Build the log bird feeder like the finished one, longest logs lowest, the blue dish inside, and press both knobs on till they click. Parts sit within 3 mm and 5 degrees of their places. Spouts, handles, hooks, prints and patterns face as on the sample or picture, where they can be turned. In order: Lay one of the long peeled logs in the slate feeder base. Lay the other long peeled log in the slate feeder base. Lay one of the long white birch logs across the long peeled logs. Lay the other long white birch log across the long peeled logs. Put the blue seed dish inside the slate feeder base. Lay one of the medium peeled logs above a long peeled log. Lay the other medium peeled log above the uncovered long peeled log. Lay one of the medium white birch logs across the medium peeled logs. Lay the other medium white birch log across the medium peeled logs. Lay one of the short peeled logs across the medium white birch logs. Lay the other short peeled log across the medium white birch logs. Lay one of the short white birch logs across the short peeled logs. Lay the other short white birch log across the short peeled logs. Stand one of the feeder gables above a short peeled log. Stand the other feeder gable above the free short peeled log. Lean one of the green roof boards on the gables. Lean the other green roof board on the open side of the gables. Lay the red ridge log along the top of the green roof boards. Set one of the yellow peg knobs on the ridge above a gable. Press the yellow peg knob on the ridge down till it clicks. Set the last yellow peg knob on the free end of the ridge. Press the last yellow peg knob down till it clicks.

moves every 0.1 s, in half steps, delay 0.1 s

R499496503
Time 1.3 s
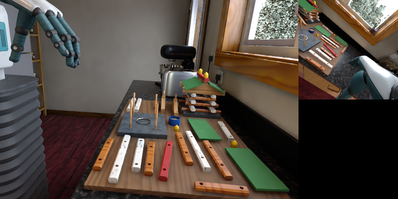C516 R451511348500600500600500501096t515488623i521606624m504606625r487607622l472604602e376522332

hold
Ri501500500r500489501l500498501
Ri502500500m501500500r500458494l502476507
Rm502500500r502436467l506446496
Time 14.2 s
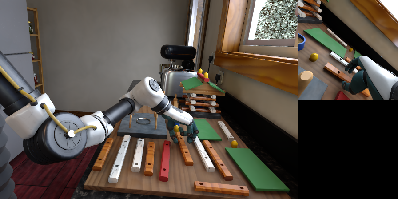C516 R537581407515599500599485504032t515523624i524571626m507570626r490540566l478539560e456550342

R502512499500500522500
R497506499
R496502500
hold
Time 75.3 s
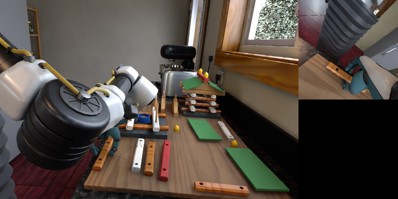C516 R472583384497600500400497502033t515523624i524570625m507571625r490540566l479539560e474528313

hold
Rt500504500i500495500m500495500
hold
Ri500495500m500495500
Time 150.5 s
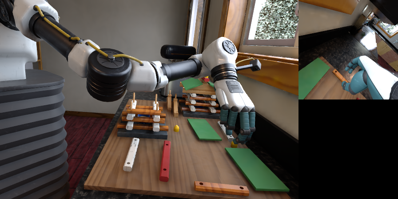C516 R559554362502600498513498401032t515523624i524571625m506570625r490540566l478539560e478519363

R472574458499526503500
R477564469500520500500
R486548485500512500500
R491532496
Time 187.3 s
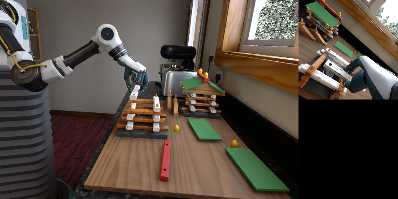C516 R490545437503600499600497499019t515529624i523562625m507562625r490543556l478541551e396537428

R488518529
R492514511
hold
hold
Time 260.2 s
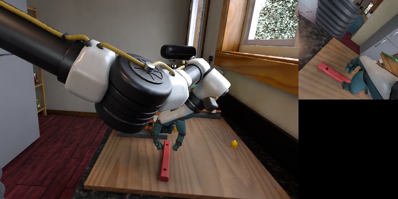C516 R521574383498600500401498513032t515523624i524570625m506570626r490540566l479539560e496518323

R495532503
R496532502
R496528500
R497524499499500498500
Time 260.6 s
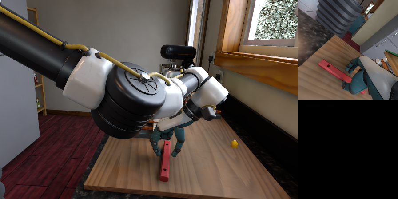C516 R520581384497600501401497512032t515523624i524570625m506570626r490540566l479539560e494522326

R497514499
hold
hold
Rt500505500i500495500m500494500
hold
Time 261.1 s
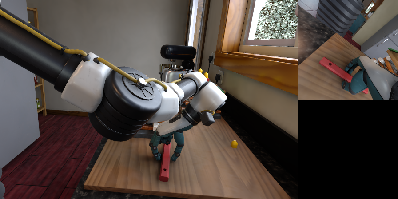C516 R520583384498600501401498512032t515523624i524570625m506570626r490540566l479539560e493524327

Rt500506500i500495500m500494500
Rt500505500i500495500m500494500
Rt500505500i500495500m500497500
Rt500501500i500495500m500499499
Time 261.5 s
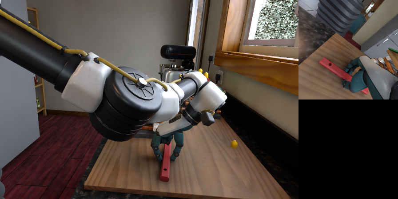C516 R520583384498600501401498512022t515527625i524565626m506564626r490540566l479539560e493524327

Rt500507498i499498499m500496498
Rt501515496i499494498m500492497r500500498l500500498
Rt502524492i498491496m499488495r500500497l501500497
Rt502525491i498489496m499488495
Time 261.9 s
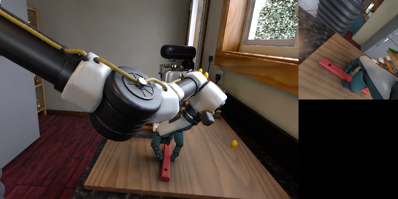C516 R520583384498600501401498512020t515528625i524563625m506563626r490540566l479539559e493524327

R495494498m499488495r500500497l501501497
R495482498t502524492r500500497
R500466500l500500498
R510448506r500500497l500500498
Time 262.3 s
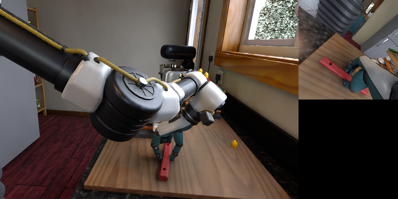C516 R520583384498600501401498512019t515529624i523563625m506562625r490540562l479540555e493524326

R519436515500502500500
R529422530502510499500r500501497l500501498
R538408544505518497500
R538396552505528497500
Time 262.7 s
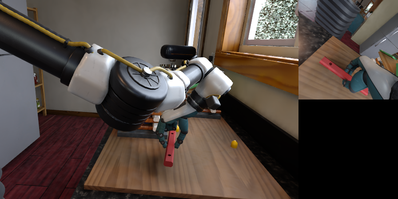C516 R524571387498600501401498514019t515529624i523563625m506562625r490540559l479540553e495519330

R534390557504538500500r500501498l500501498
R520390553499548503500
R508394546495556503500
R497408542495562503500r499501499
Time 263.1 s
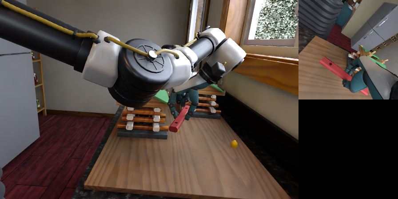C516 R531551398499600503408497538019t515529624i523563625m506562625r490541557l478541551e497512338

R491426543498564501500
R487444545500564500500
R484452544502566499500
R480460544502566499500
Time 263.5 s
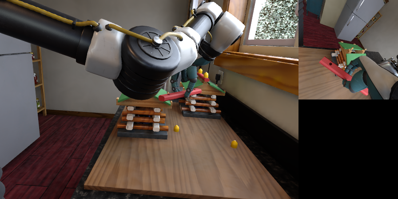C516 R531536407499600501432498573019t515529624i523563625m506562625r490542556l478542551e500508333

R476464541502564499500
R475470540501562502500
R474472538501564502500
R473476539500564500500
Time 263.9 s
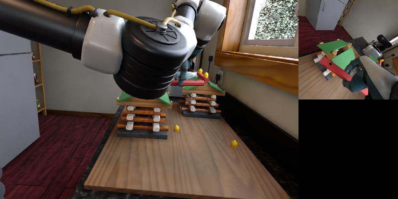C516 R527529415500600502470498595019t515529624i523563625m506562625r490542556l478542551e501505325

R470480538500564500500
R468482539502564499500
R470484538502564499500
R469488536500562500500
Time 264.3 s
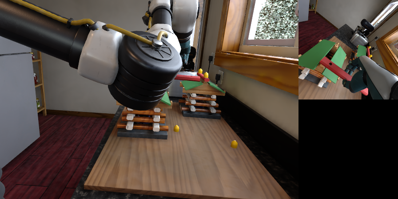C516 R522525423501600502513498599019t515529624i523563625m506562625r490542556l478542551e499512328

R469490536500562500500t501524492r500501500
R467492532500560500500
R464494532500560500500
R464496532497560499500
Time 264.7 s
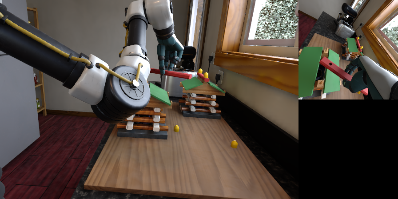C516 R517523430501600503553497585019t515529624i523563625m506562626r490543556l478542551e486527349

R464498532497562499500
R462500531497562499500
R462502531498564501500
R461504529498564501500
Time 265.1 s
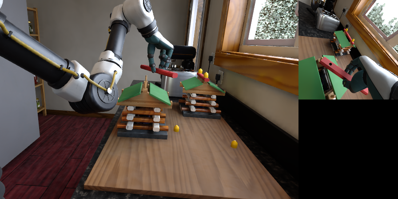C516 R510523436502600502583497556019t515529624i523563625m506562626r490543556l478542551e465533371

R461506529497562499500
R464510525497556499500
R471510522497546499500
R480514513499532498500
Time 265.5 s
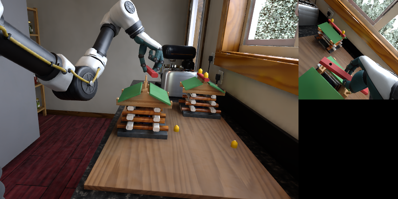C516 R503525442502600501599498517019t515529624i523563625m506562626r490543556l478542551e450529384

R488516506500518500500
R493512499
hold
hold
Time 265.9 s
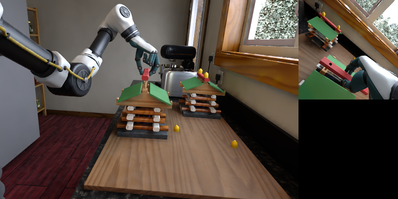C516 R500528444502600500600498501019t515529624i523563625m506562626r490543556l478542551e446528387

hold
Rl501499502
hold
R497496499l501499502
Rl501498502
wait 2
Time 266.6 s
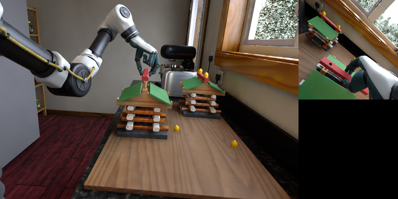C516 R500529445502600500600498501019t515529624i523563625m506562626r490543556l479539553e446528387

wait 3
R499500498
R500504500498498501500
R500508500
R497506499
R496508497
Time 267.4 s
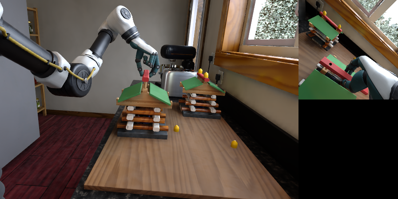C516 R501530445502600499600498502019t515529624i523563625m506562626r490543556l479539553e446529387

R496508497
R497506499
hold
hold
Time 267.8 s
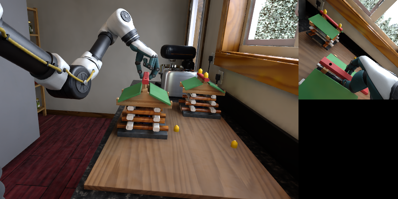C516 R501532445502600499600498502019t515529624i523563625m506562626r490543556l479539553e446530386

hold
R496508497
R496520497
R496526497
R499518498
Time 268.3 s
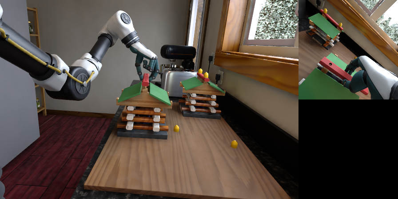C516 R501534445502600499600498502019t515529624i523563625m506562626r490543556l479539553e446531385

R497510499
hold
hold
Rt501518495i499492498m500491497l500499501
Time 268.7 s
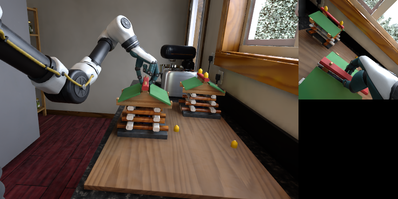C516 R501538445502600499600498502019t515529624i523563625m506562626r490543556l479539553e445532384

Rt500506499i500497499m500497499l500500501
Rt500499500i500501500m500501500l500501500
Rt500497500i500503500m500503500l500501500
Rt500496500i500505500m500505500
Rt500495500i500507500m500508500r500498503l501500502
R498496496t500497500i500505500m500506500r500497504l501500502
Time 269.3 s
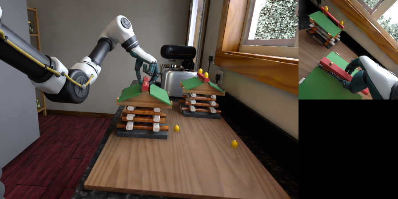C516 R501538445502600499600498502025t515526625i523566625m506565626r490543556l478539554e445532384

Ri500502500m500503499r500498507
R498494496l500500502
R497482499r500500504
R501466497l500500502
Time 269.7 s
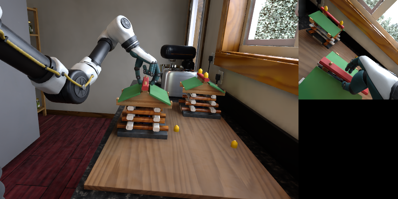C516 R501538445502600499600498502033t514523625i523570625m506571625r490540563l479539556e446533384

R519458488t501501500r500500502
R541462475500498500500r500500502l501500502
R569486460
R591512449500496500500
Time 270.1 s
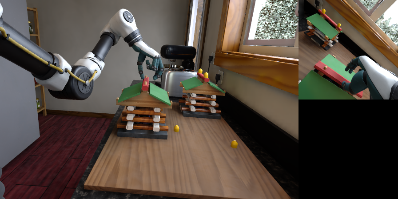C516 R504531443502600499600498502032t515523625i523570625m506571625r490540565l478539558e449530384

R600536445
R600546445502496499500
R594554450
R590558452502496499500
